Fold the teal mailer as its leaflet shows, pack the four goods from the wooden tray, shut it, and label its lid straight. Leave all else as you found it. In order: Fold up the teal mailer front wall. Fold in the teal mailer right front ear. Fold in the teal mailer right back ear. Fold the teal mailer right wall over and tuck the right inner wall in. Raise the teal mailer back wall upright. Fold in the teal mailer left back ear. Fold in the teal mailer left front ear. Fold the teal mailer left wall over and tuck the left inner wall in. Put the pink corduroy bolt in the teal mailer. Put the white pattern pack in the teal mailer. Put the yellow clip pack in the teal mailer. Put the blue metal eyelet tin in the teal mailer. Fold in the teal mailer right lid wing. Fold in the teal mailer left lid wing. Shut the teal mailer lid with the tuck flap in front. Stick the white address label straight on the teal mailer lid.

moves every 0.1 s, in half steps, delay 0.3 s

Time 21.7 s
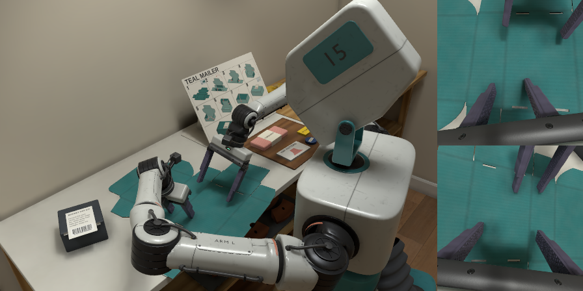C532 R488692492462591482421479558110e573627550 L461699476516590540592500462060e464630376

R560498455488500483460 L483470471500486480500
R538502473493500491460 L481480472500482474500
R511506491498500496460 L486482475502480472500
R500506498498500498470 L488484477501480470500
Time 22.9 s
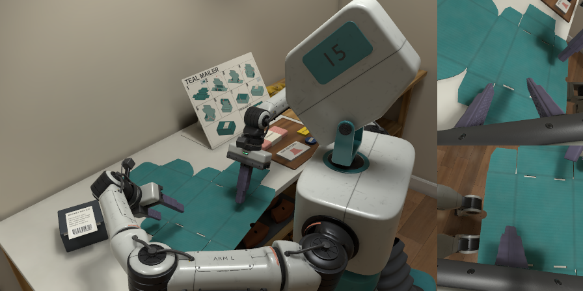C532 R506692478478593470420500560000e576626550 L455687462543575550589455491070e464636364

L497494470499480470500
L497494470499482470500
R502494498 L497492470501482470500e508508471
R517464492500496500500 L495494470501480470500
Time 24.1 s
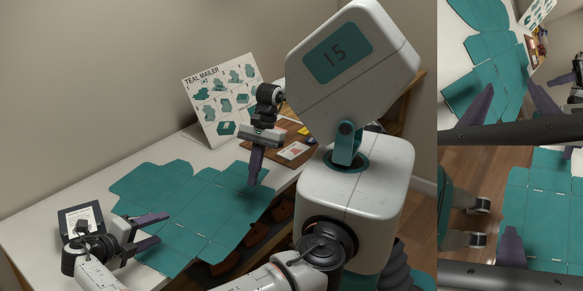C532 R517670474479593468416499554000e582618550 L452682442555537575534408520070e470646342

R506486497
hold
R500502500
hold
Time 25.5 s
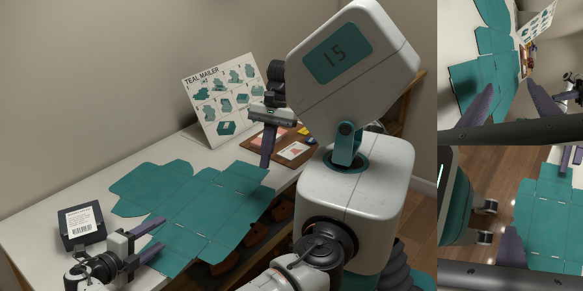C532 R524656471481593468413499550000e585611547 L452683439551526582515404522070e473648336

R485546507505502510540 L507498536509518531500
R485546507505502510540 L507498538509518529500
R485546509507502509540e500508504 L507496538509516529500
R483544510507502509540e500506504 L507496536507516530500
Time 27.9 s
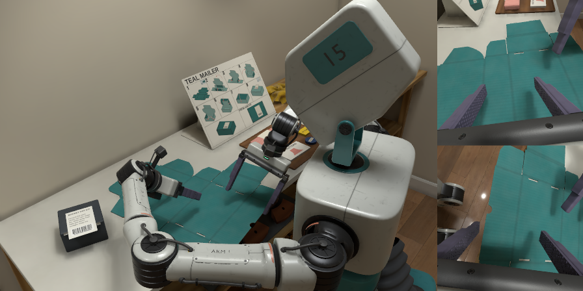C532 R512691477457589483420471552126e582623551 L464688488539570560584500446100e463640376

L500518500
hold
L500516498
R498500500
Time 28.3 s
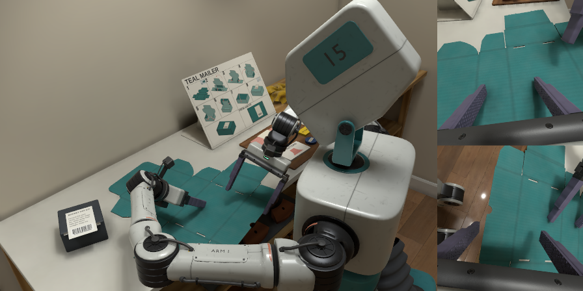C532 R512691477457589483420471552126e582623551 L467699492539570560584500446100e463644380

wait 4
R496536502502500502500
R493568507502500504500
R481564514502500504500e486530503
R470540521e492518503
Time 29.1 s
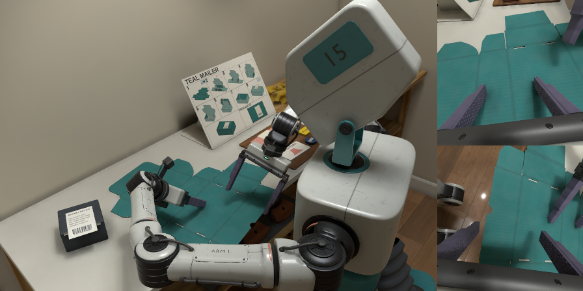C532 R512691477457589483420471552126e582623551 L467699492539570561584500446100e463645380

R477498514502500502500e500498500
R491460507e510480499
R489444507500500500500e514472499
R485444509498500496500e512472497
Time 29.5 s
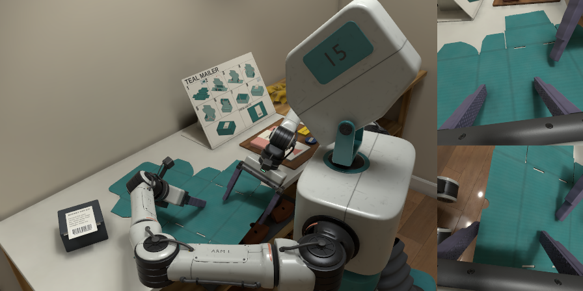C532 R508703480455588485420468551126e578629552 L467699492539570561584500446100e463645380

R481446512495502494500e508476495
R475448514494502495500
R468454519495500494500
R464468521495500494500
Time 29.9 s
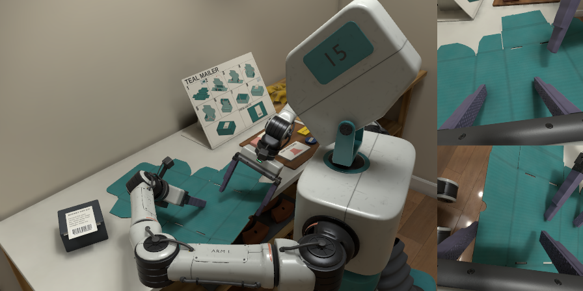C532 R506694481456588484419469551127e581624551 L467698492539570560584499446100e463645380

R458478526498500496500
R456490530
R454502530
R452510530
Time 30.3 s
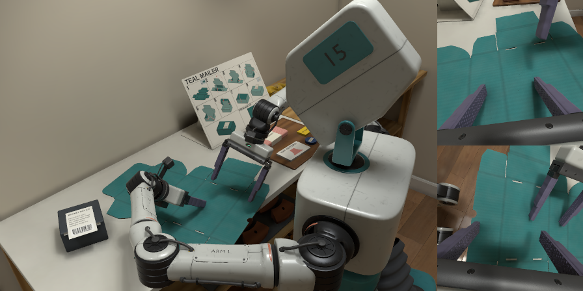C532 R499684485460590481418475552126e580622551 L467699492539570561584500446100e463645380

R456520528
R460528526e482510496
R464536523e484514497
R471540517e486518499
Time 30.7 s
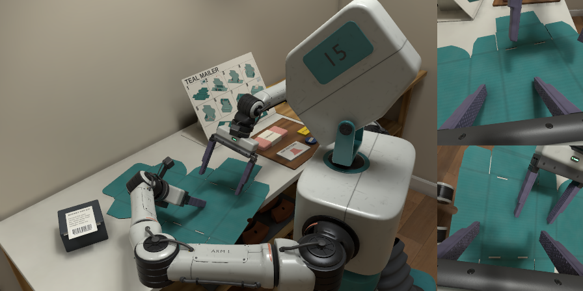C532 R490684492461590480418476552126e576624550 L467699492539570561584500446100e463645380

R485526509e494510501
R494508505
hold
hold
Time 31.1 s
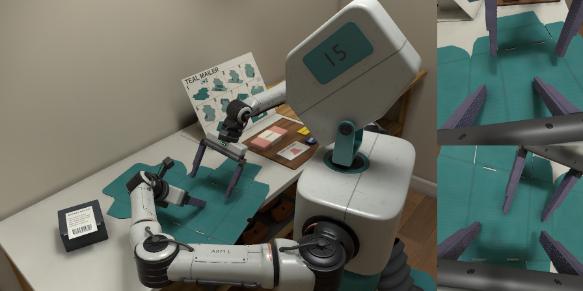C532 R482691496461590480418476552126e572627549 L467699492539570561584500446100e463645380

R500502500500500500460 L495496488
R498502500498500500460 L494478474498500500460
R489500493492498499460 L510464453510498495460
R481498486484496497460 L530464431521494490460
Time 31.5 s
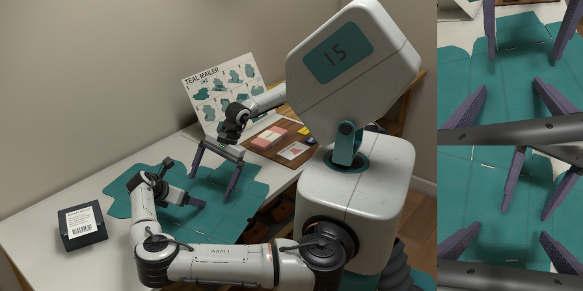C532 R481692497461590481418476552126e572627549 L466699492539570560584500446100e463645380

R476500482482496498460 L541470420525492488500
R475498484482496500460 L547472422527494486500
R477500486482496498460 L554480427527496486460
R477500484480494498468 L562488430525494486460
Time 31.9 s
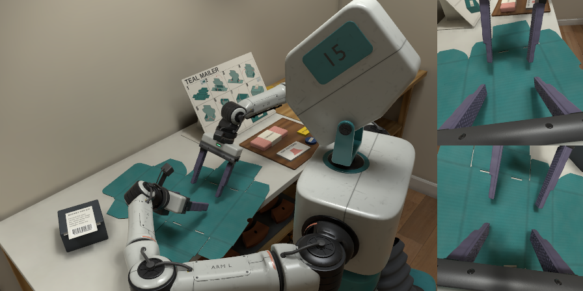C532 R478692495463589473417481552086e570629549 L470692480539562568586502449090e464645365

R477502484480494498500 L571498438525494486461
R479502484482496500500 L576506445527496486500e553522419
R481506484482496500500 L576510449527496486500e556520427
R482512481482496498500 L578510451525494486500
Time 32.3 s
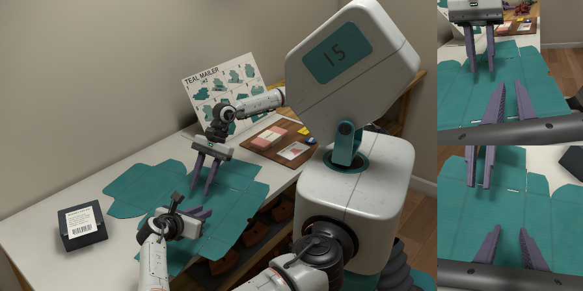C532 R473692491465584458415490551040e567635548 L483688464540543581589503455010e472651339

R482522479486496497500 L580512451525494486500
R486532479492498499500 L574518453527494486500
R491536487 L554544469527494486500
R498532496 L531570489525494488500
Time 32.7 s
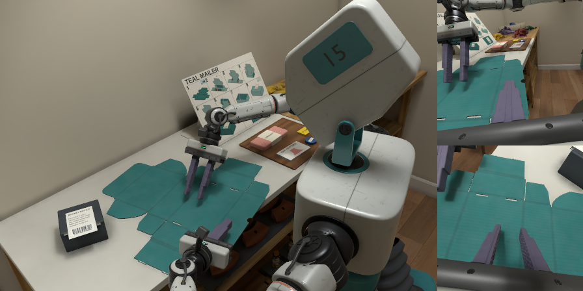C532 R469694488468578446413499549040e562641547 L500690452539522589591502460000e485656322

R500520500 L510574501517498492500
L493564509
L464534523e480526528
L446506531498500500500e474510528
